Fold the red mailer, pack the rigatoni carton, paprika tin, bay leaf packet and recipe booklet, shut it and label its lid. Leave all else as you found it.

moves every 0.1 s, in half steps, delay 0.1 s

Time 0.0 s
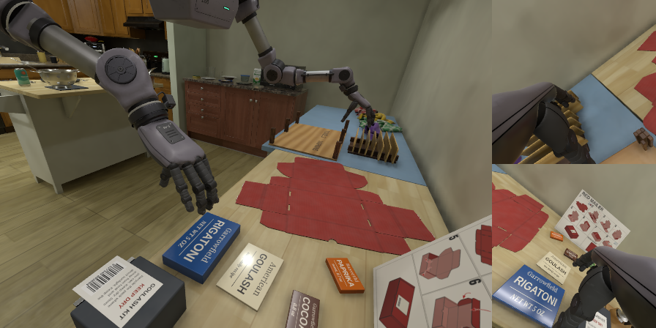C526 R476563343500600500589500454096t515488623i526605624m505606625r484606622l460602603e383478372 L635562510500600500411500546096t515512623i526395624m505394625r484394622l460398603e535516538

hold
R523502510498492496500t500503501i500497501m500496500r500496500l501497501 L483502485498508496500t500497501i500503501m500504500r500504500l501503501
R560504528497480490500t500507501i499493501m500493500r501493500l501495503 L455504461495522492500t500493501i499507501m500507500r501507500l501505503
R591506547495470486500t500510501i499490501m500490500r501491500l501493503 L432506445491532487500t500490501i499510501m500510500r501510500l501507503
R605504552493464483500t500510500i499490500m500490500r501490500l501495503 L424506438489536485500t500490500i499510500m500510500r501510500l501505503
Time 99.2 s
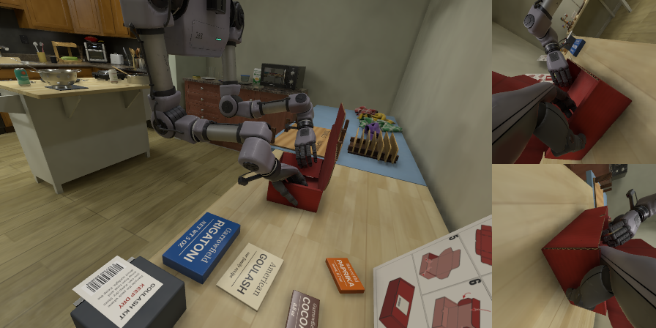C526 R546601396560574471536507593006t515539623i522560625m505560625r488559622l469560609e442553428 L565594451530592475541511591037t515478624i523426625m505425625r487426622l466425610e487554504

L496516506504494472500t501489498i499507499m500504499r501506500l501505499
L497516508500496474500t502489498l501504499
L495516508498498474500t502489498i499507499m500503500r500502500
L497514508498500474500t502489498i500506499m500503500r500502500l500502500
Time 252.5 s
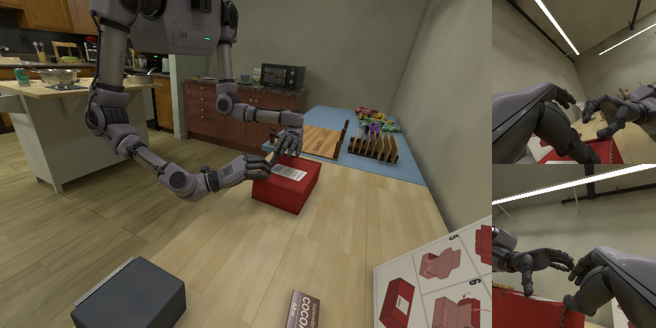C526 R519580402591528531535409480025t515527624i522567625m505567625r487568622l468568609e401552414 L529574412458554427499580560096t523510624i525400625m505399626r484399622l461401605e483552501

Lt493515494
Rt494472500 L486522499t492515494
R498510504 L488512501t490514494
R498496504 L492492503t489514494
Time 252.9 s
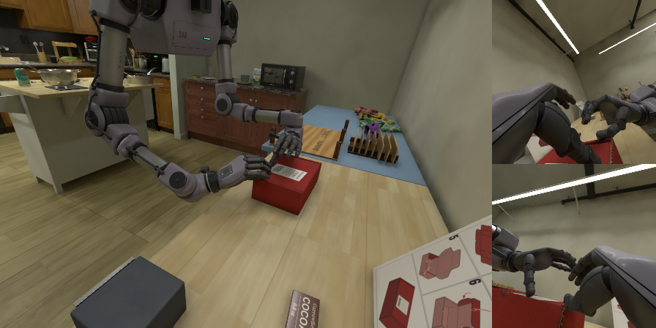C526 R519580402591528531535409480024t515528623i522567625m505567625r487568622l468568609e400552414 L529574412458555427499579561096t523510624i525400625m505399626r484399622l461401605e483552501

R492482501502500502500t495467498i501506500m500506500r499506500l499506500 L503474514t488513494
R484474497504498506500t497468497i501510500m500510500r499509500l498510500 L520460532t489509495
R475470488505498510500t499470496i501512500m500512500r499511500l498511500 L534454551t497496502
R469470482509498513500t500476496i501511500m500511500r499511500l498508500 L543456563t503487506
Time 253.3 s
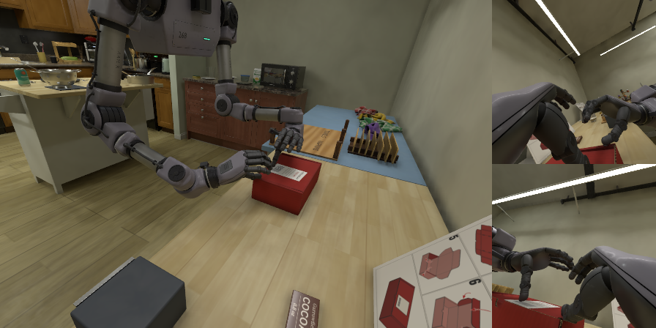C526 R518576402590530532537409479049t511509624i523573625m505573625r487574622l466574610e397551413 L530569415458553426498580559096t510523618i525400625m505399626r484399622l461401605e484553504

R467466480511498515500t502483496i501510500m500511500r499511500l498510500 L551456574t505487506
R469462480511498515500t503504501i501510500m500511500r499511500l498510499 L553456574
R470462478511498515500t503510503i501510500m500511500r499510499l498509498 L555456574t502496501
R468462478511498515500t502510503i501509500m500508500r499508499l499507498 L555456574
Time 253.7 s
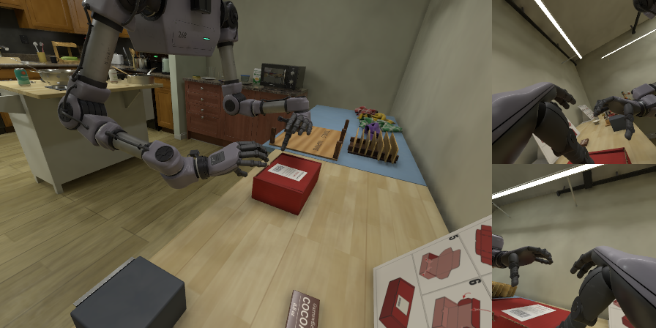C526 R511569398586537535547415474085t513487621i524587625m505588625r486588622l463588609e387546407 L540560429458553426498581559095t514509624i525400625m505399626r484399622l461401605e492553517

R469464480511498515500t501505502 L553458574
R471466480511498515500i500502500m500502500r500502500 L549460570
R479474484507498511500 L538470553
R487484491504500506500 L524482532
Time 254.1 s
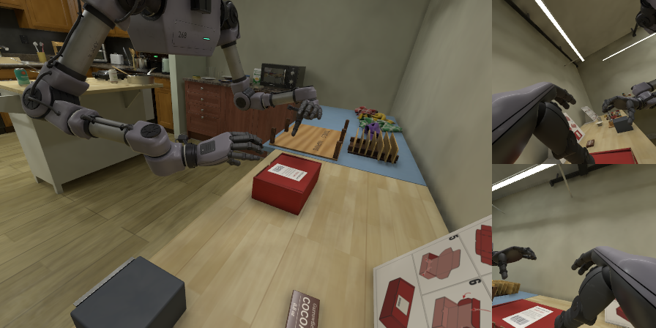C526 R504561393580544541557424468083t515498624i525596626m505596625r485596621l462593608e375535392 L552550445458553426498581559093t515508624i525400625m505399626r484399622l461401605e505547536

R494494498502500502500 L509494513
R498500500 L502500504
hold
hold
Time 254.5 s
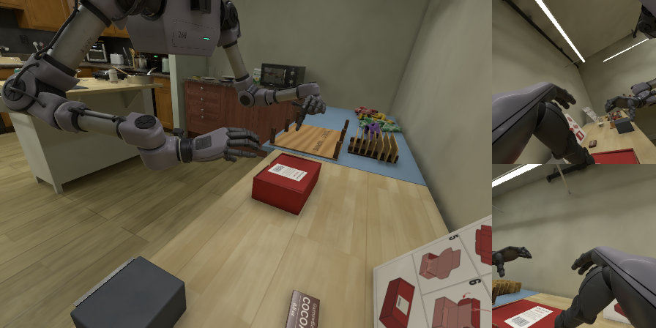C526 R503560392579545541559426468083t515498625i525596626m505596625r485596621l462593608e374534391 L554548448458552426498581559093t515508624i525400625m505399626r484399622l461401605e507546538

L500502500
hold
hold
R502502498 L500502498
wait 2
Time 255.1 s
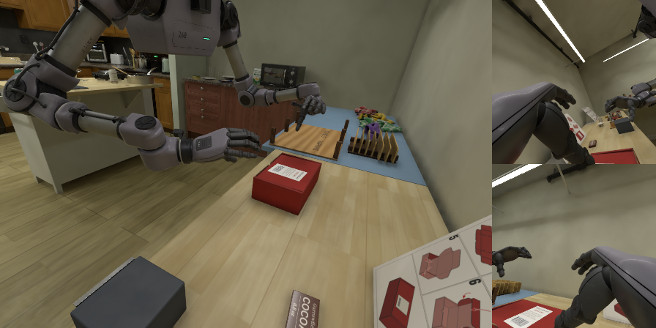C526 R503560392579545541559426468083t515498625i525596626m505596625r485596621l462593608e375534391 L554548448458552426498581559093t515508624i525400625m505399626r484399622l461401605e507546537

L500502500
hold
hold
hold
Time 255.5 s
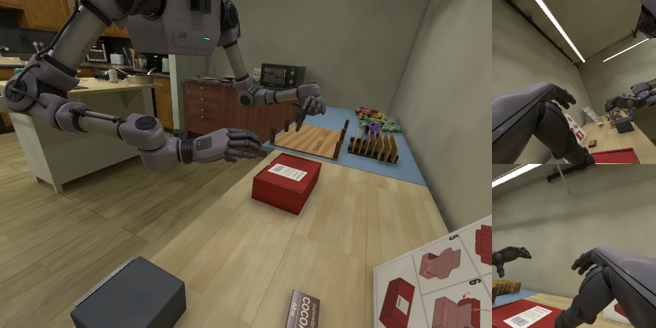C526 R503560392579545541559426468083t515498625i525596626m505596625r485596621l462593608e375534391 L554548448458552426498581559093t515508624i525400625m505399626r484399622l461401605e507546537

hold
hold
hold
hold
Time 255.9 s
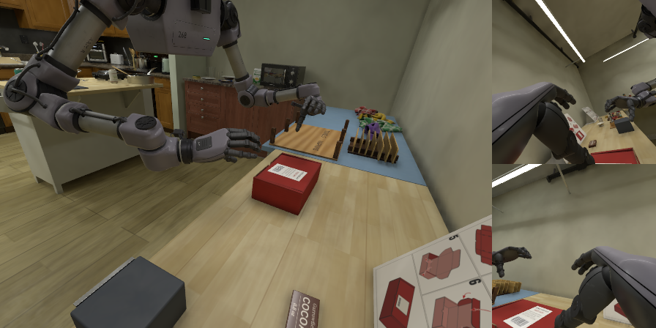C526 R503560392579545541559426468083t515498625i525596626m505596625r485596621l462593608e375534391 L554548448458552426498581559093t515508624i525400625m505399626r484399622l461401605e507546537

done
